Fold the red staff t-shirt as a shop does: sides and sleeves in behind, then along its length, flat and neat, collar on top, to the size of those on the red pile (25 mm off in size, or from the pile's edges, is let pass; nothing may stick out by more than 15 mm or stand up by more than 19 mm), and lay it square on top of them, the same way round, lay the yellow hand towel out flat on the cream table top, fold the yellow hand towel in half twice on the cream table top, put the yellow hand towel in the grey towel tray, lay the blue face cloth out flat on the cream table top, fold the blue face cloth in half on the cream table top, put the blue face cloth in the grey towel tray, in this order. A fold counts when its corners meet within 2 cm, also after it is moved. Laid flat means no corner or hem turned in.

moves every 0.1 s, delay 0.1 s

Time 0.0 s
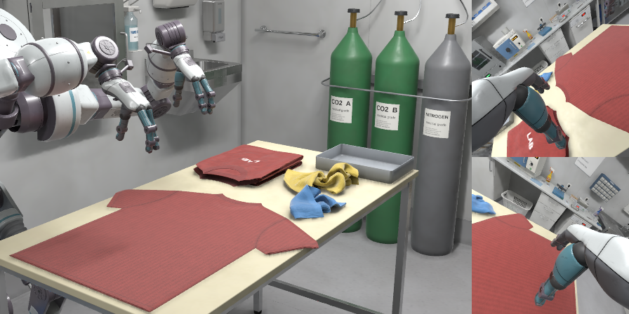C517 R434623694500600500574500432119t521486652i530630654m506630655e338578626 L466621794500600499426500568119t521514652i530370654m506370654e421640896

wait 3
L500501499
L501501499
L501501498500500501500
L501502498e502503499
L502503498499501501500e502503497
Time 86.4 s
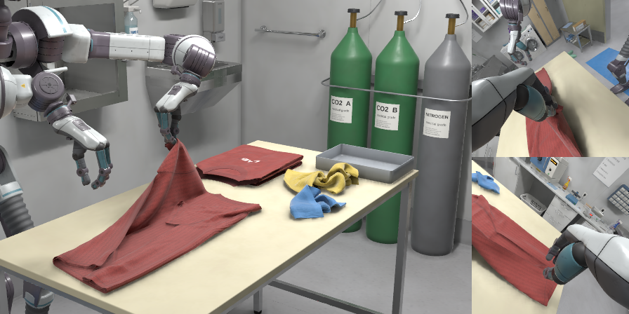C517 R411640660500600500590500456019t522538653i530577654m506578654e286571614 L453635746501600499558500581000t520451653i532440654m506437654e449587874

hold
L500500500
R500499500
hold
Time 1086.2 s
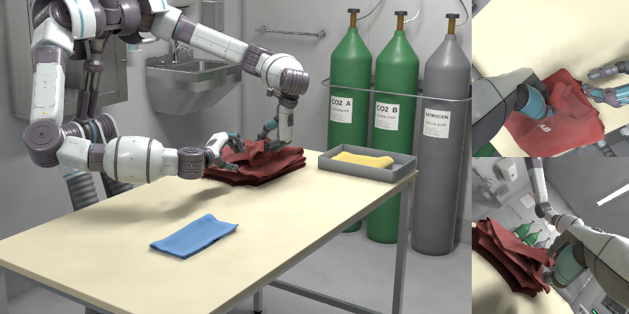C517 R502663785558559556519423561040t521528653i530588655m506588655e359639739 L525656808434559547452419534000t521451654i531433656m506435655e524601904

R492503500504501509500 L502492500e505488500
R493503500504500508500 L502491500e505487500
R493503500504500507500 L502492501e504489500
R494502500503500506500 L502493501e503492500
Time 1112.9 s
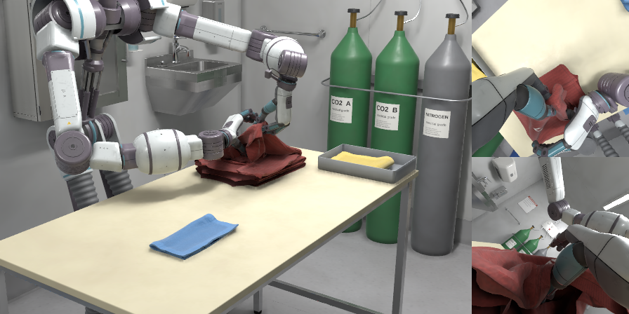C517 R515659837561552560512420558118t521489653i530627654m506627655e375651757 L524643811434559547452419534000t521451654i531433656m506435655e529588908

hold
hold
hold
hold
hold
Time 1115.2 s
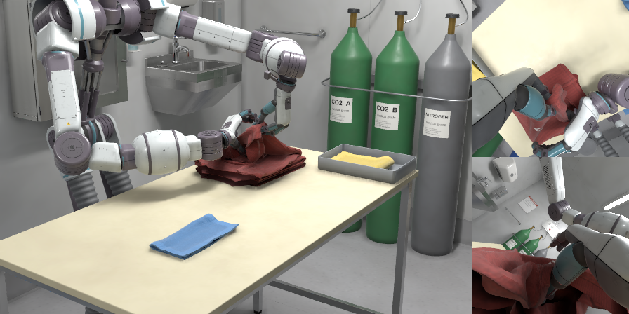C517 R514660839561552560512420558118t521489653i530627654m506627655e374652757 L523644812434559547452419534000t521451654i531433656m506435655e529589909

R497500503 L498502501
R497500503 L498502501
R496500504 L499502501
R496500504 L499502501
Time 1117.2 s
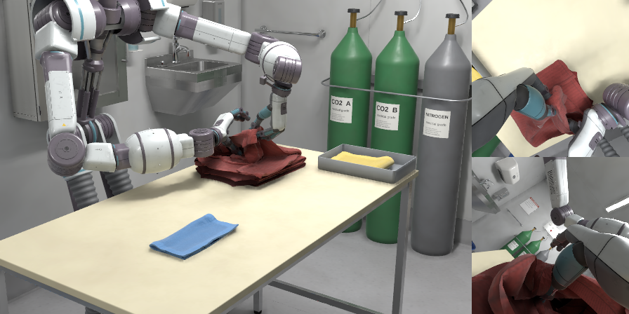C517 R506660847561552559512420558118t521489653i530627654m506627655e369653757 L520649814434559547452419534000t521451654i531433656m506435655e528591912

R498499502e498500501 L499500500
R498500502e499500501
R499500502e499500500
L500500500
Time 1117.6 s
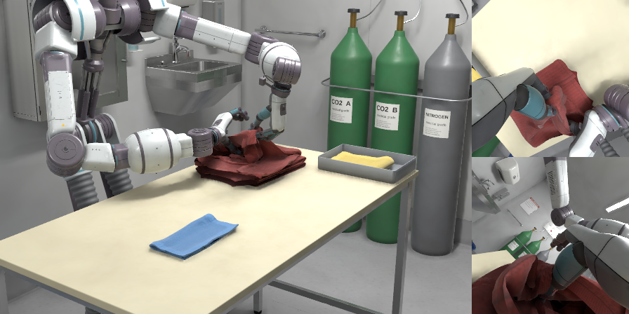C517 R505660847561552559512420558118t521489653i530627654m506627655e368653758 L519649815434559547452419534000t521451654i531433656m506435655e528592912

hold
hold
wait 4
Rt501500499
hold
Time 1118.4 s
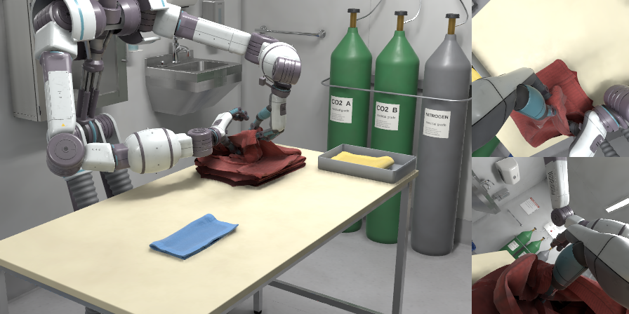C517 R505660848561552559512420558118t521489653i530627654m506627655e368653757 L519649815434559547452419534000t521451654i531433656m506435655e528592912

hold
Rt501500500
Rt501501500
Rt501504501
Rt501505501
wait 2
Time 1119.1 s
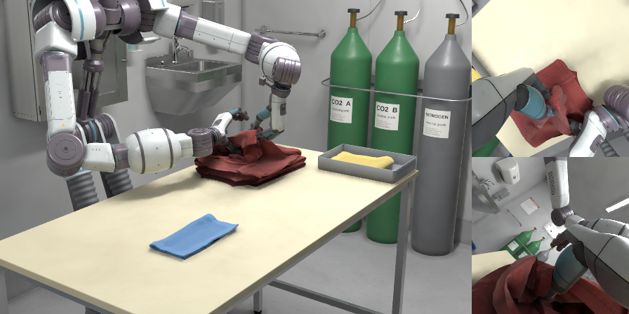C517 R505660848561552559512420558115t522492652i530627654m506627655e368653758 L519649815434559547452419534000t521451654i531433656m506435655e528592912

hold
hold
hold
hold
hold
hold
hold
Rt499500500
hold
hold
hold
Rt501500500
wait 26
Rt501500500
hold
hold
hold
hold
hold
hold
hold
hold
hold
hold
R500499500
R500497500
R500494500
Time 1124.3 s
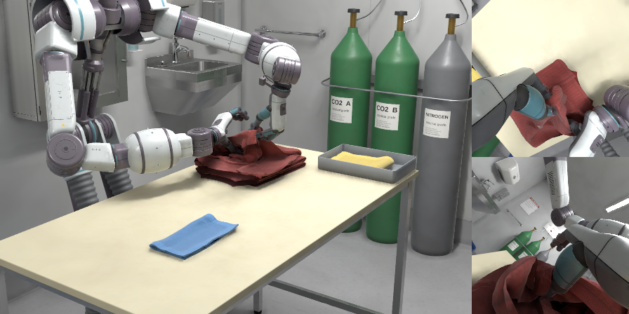C517 R505660848561552560512420558113t522494653i530627654m506627655e368653757 L519649815434559547452419534000t521451654i531433656m506435655e528592912

R500492499t499499500
R499491499t499496500
R499492500t499496500
R500493500t499497500
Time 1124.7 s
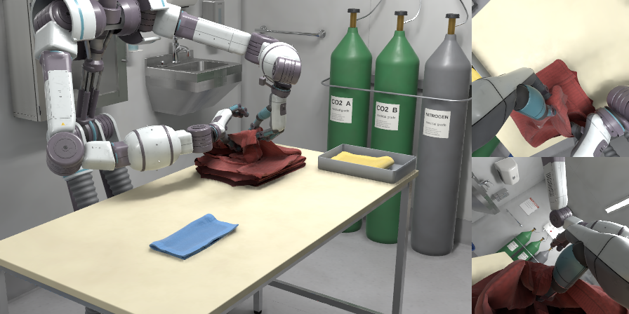C517 R505656847561553559512420558116t522491653i530627654m506627655e369652756 L519649815434559547452419534000t521451654i531433656m506435655e528592912

R500495499t500499500
R499497498
R498499498
R496499496 L500501500
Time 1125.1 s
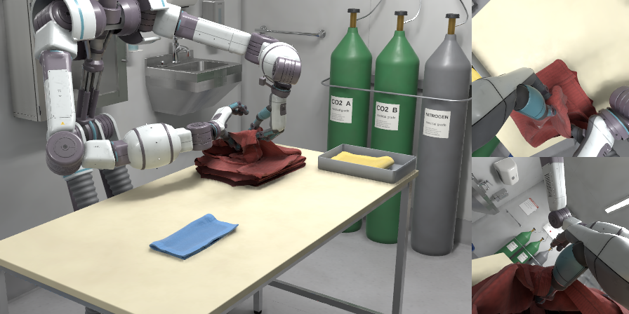C517 R505655847561552559512420558118t521489653i530627654m506627655e368651755 L519649815434558547452419534000t521451654i531433656m506435655e528592912

R495499495e495498496 L501501499
R495500493e494497495 L501502499
R495500492e493498496 L502502498
R494500492e492499497 L502502498
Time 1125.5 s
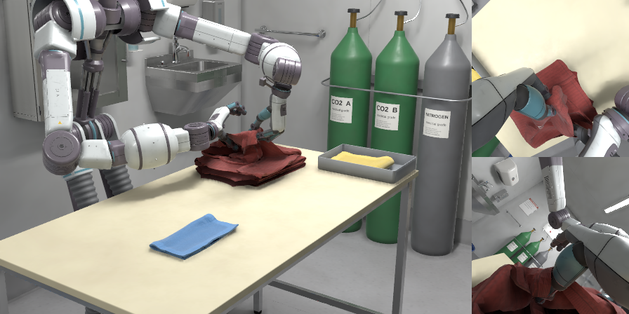C517 R503654844561552559513420558118t521489653i530627654m506627655e366650753 L520650814434558547452419534000t521451654i531433656m506435655e528592912

R493500492e491499496 L502502498
R492500491e490498496 L502502498
R492500491e490498496 L502503498
R492499491e490498497 L502503498
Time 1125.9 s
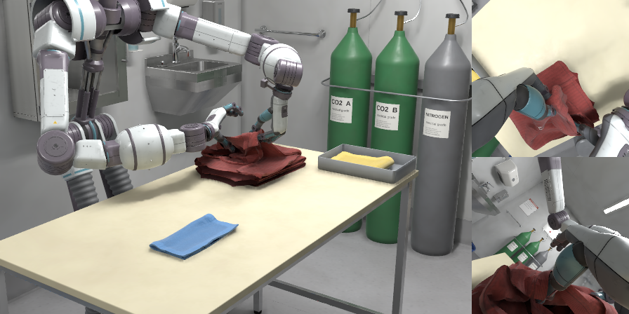C517 R500654841561552559513420558118t521489653i530627654m506627655e363650752 L521651813434558547452419534000t521451654i531433656m506435655e528592911

R492500491e490498497 L502504498
R493500491e491498496 L503503498
R493501492e492498497 L503504498
R493501492e492499497 L502504497
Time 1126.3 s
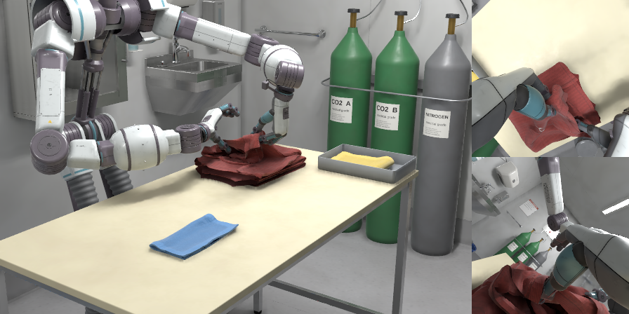C517 R496654836561552559513420558118t521489653i530627654m506627655e358649750 L522653812434558547452419534000t521451654i531433656m506435655e527593909

R494500492e492498497 L502502497
R493501492e491498498 L502504497
R493499491e491498498 L503503497
R492501491e490498497 L503504498
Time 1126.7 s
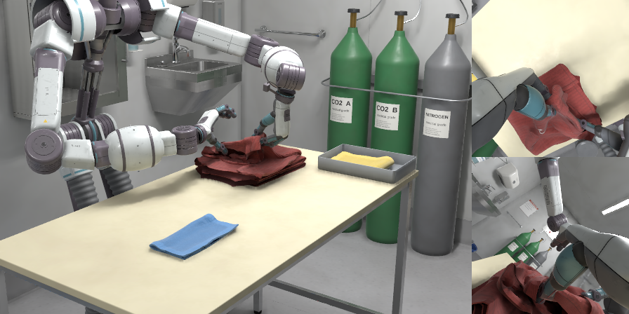C517 R493654833561552559512420558118t521489653i530627654m506627655e355648749 L523654811434559547452419534000t521451654i531433656m506435655e527593908

R492502491e490498497 L502504498
R493501490e491498498 L502503498
R493501490e491498498 L502503498
R493502491e491498498 L502504498
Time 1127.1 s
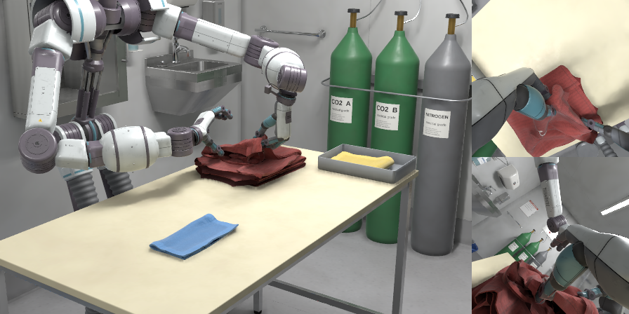C517 R490655829561552559512420558118t521489653i530627654m506627655e351647748 L524655810434559547452419534000t521451654i531433656m506435655e527594907

R493501492e492498498 L502503498
R494501492e492498498 L502502498
R494502493e493498498 L502503498
R495501494e494498499 L502502498
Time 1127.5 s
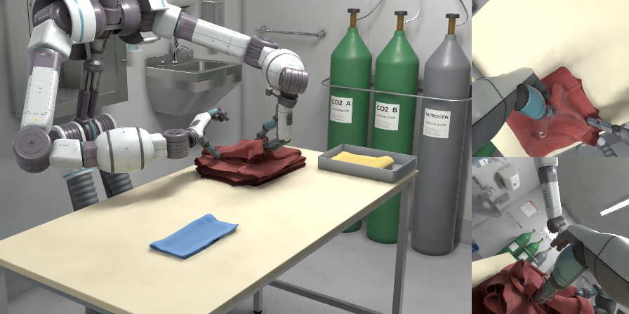C517 R487655825561552559512420558118t521489653i530627654m506627655e347646747 L525657809434558547452419534000t521451654i531433656m506435655e527594905

R496501496e495499499 L502502498
R498501497e497499499 L501502499
R498501498e498500499 L501502499
Re499500500 L501500499
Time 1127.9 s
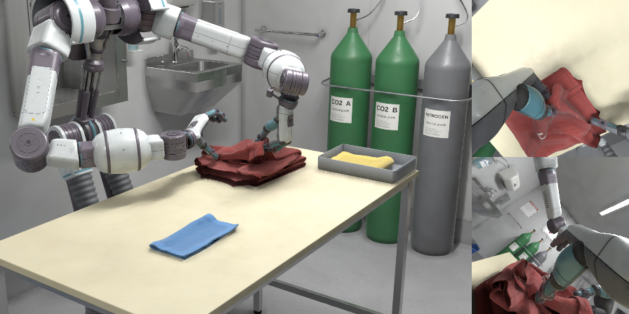C517 R486656824561552559512420558118t521489653i530627654m506627655e345646747 L525658809434558547452419534000t521451654i531433656m506435655e527594904

hold
hold
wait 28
R499500498t500504501i500496501m500499500
R498500497501500501500t500507501i500492501m500496500
